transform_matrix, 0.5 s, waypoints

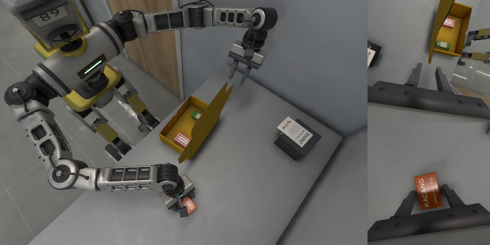R 630 -134 16, 32 -9 -94, -25 -97 0, 69. L 528 314 214, 2 -36 -93, -100 -7 0, 35. Base. Camera 683 -156 785, -31 32 -90, 77 63 -4
right matrix: 0.913 -0.249 0.323 0.630 -0.233 -0.969 -0.086 -0.134 0.334 0.004 -0.942 0.016; gripper: 0.069
left matrix: 0.063 -0.998 0.021 0.528 -0.931 -0.067 -0.358 0.314 0.359 0.003 -0.934 0.214; gripper: 0.035
base: 0.000 0.000 0.000

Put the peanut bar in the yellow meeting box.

right matrix: 0.913 -0.249 0.323 0.626 -0.234 -0.969 -0.086 -0.133 0.334 0.003 -0.942 0.045; gripper: 0.053
